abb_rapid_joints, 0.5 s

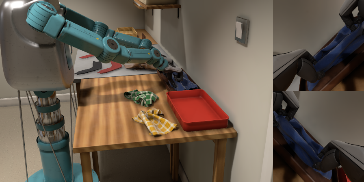R joints 61 -3 -58 34 8 -40 51, 684 -61 27, 17 0 -98, 98 1 17, 0, tips 13 35 125, 17 53 126, 7 44 66. L joints 62 6 -63 37 25 -34 39, 696 121 26, 17 -2 -99, -98 10 -17, 0, tips 16 -35 123, 17 -53 124, 7 -44 65. Torso joints 342. Base. Camera 177 -1524 603, 18 91 -37, 98 -20 -3
T_ROB_R: MoveAbsJ [60.6,-3.1,-57.6,33.6,7.9,-40.5,51.0], vmax, fine, tool0;
T_ROB_R: g_MoveTo 0.0;
T_ROB_R: Set_thumb [12.8,34.7,124.8];
T_ROB_R: Set_index [16.7,53.3,125.8];
T_ROB_R: Set_middle [6.7,44.0,65.8];
T_ROB_L: MoveAbsJ [62.2,6.5,-62.9,36.6,24.7,-34.0,38.5], vmax, fine, tool0;
T_ROB_L: g_MoveTo 0.0;
T_ROB_L: Set_thumb [15.9,-34.6,123.4];
T_ROB_L: Set_index [16.6,-53.2,124.1];
T_ROB_L: Set_middle [6.6,-43.8,64.6];
Set_torso [342.5];
Set_base [0.0,0.0,0.0];

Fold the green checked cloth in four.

T_ROB_R: MoveAbsJ [62.8,-1.3,-65.6,35.5,13.2,-41.2,54.8], vmax, fine, tool0;
T_ROB_R: g_MoveTo 19.4;
T_ROB_R: Set_thumb [15.4,23.1,124.3];
T_ROB_R: Set_index [15.0,71.2,125.5];
T_ROB_R: Set_middle [5.7,43.6,73.6];
T_ROB_L: MoveAbsJ [62.0,7.5,-62.8,39.2,24.2,-35.5,39.2], vmax, fine, tool0;
T_ROB_L: g_MoveTo 23.1;
T_ROB_L: Set_thumb [14.8,-20.3,124.4];
T_ROB_L: Set_index [14.6,-73.3,125.2];
T_ROB_L: Set_middle [5.7,-43.9,74.2];
